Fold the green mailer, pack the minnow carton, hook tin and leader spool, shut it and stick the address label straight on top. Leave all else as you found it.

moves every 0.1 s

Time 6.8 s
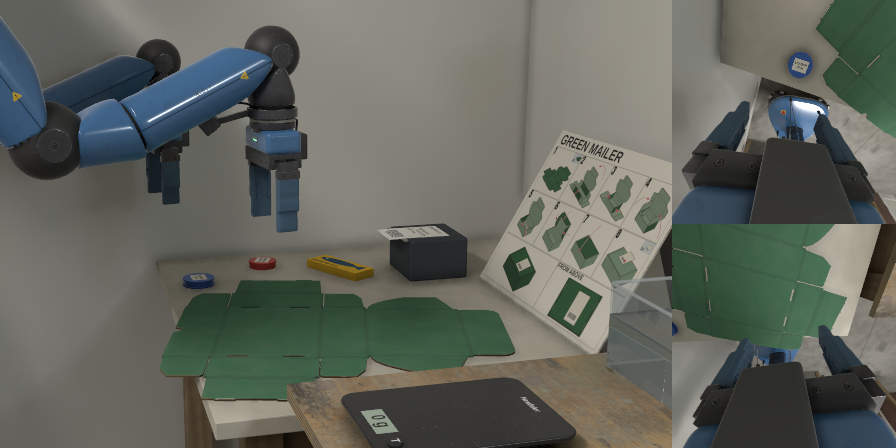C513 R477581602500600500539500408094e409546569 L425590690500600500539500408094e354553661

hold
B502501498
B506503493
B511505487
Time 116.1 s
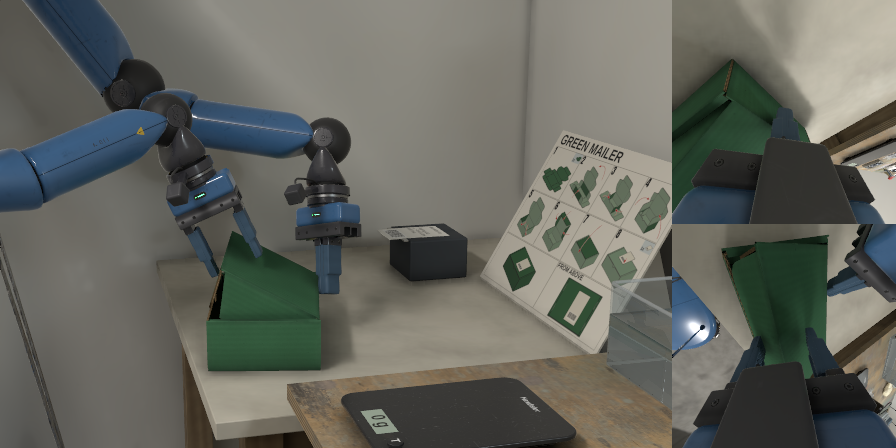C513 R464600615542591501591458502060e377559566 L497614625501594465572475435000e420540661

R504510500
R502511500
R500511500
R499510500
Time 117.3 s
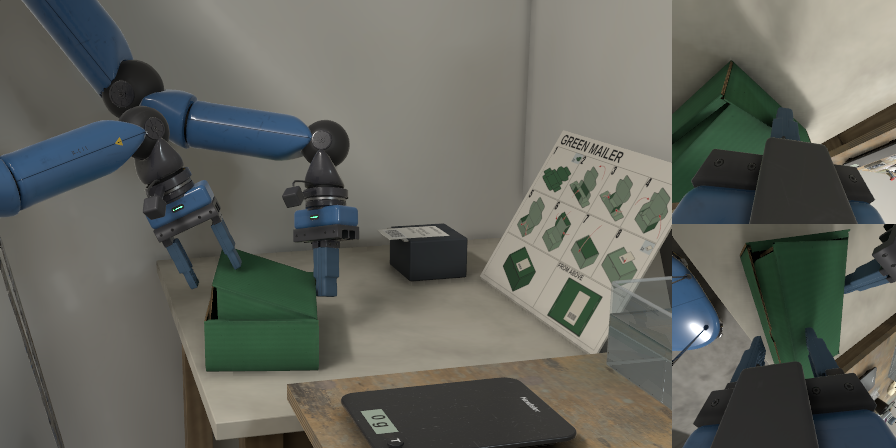C513 R455604615543590501590457502060e372559561 L496615625501594465572475435000e419541661

R496517500
R497517500
R498517500
R499515500
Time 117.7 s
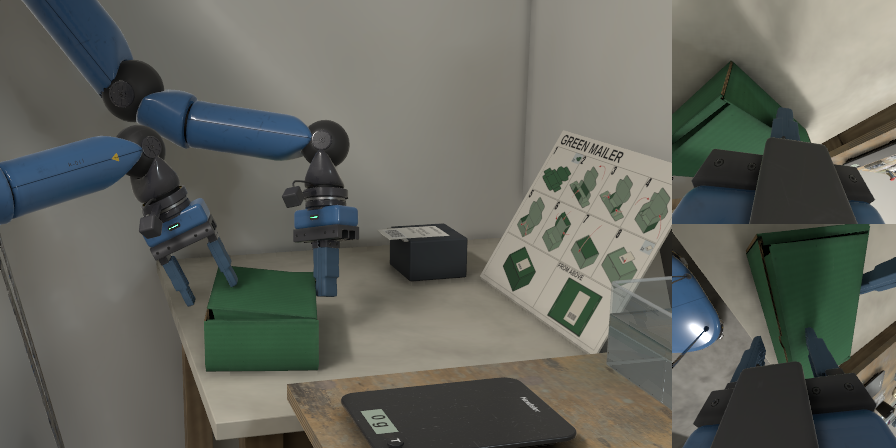C513 R454610615543590501590457502059e371559560 L496615625501594465572475435000e419541661

R499512500
R500507500
hold
hold
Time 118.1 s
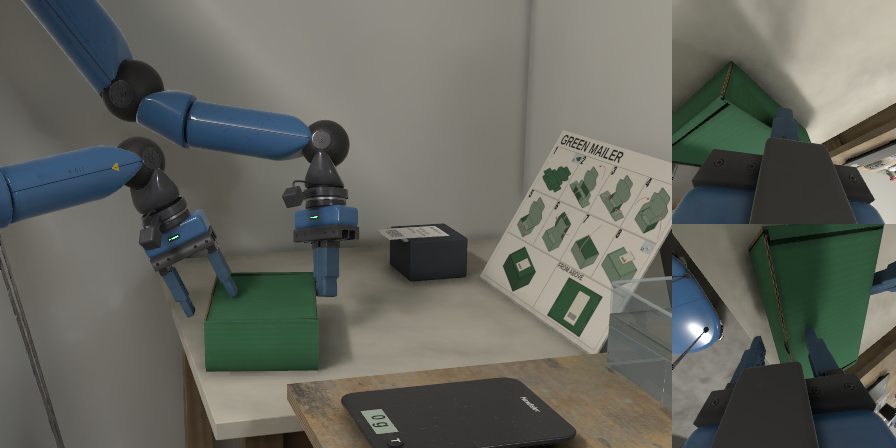C513 R454614615543590501590457502059e371559559 L496615625501594465572475435000e419541661

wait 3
L499499500
hold
hold
R500497500 L501496500
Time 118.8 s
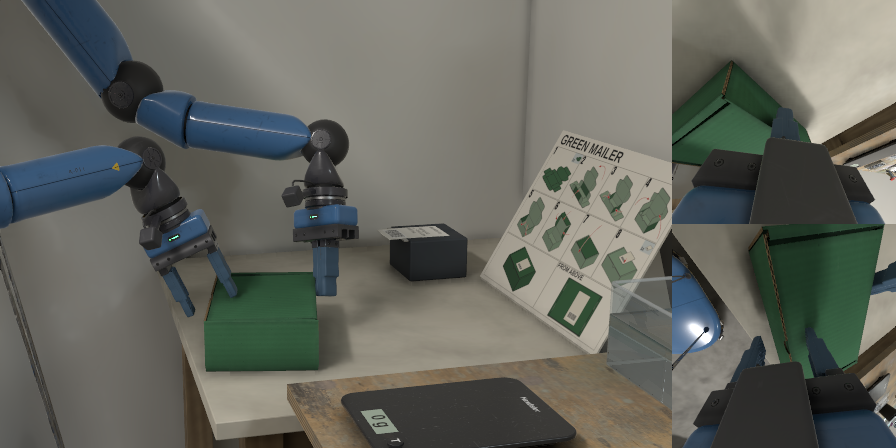C513 R454614615543591501590457502059e371559560 L496614625501594465572475435000e419541661

R499480499 L506479505
R500462497500500501460 L512465512498499498530
R510465489500500504460 L514476528487497488500
R523477481499500507460 L513494544477494477500
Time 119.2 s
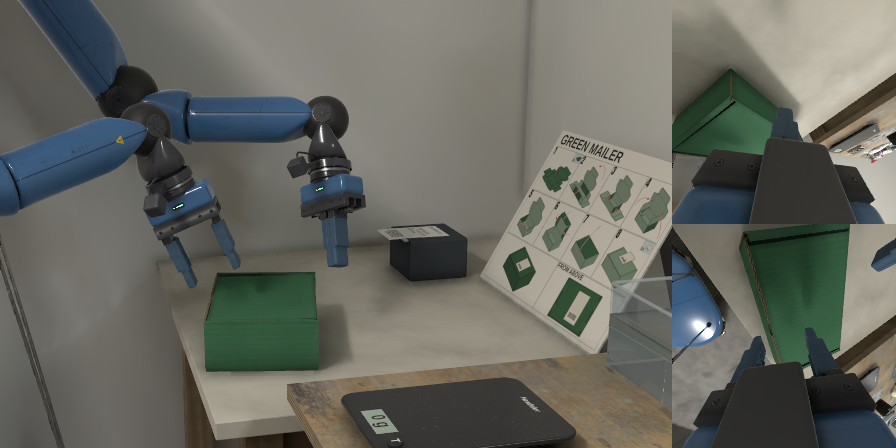C513 R457602611539592501592461502058e371559561 L501605633513588454570459441000e416543666

R533487475499500508500 L512502554475490472500
R538492472499500509460 L513502557477486472500
R540495469499501510463 L513503558481482474500
R541495468499501510500 L513503558486479476500
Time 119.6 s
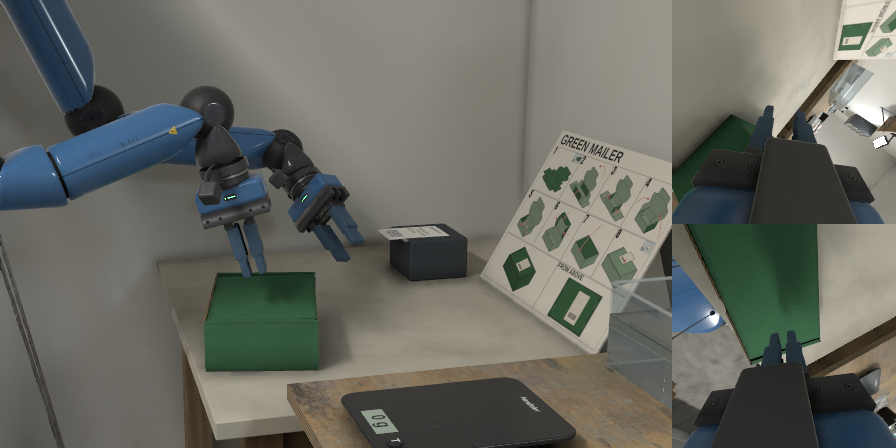C513 R473598599525597501597475502004e384559568 L507605658555556438554419475030e400552678

R541494467499500510500 L512504559490476479500
R537494470500500509500 L512504561493474481500
R522496482500500506500 L510505563497473484500
L509505565500471487500
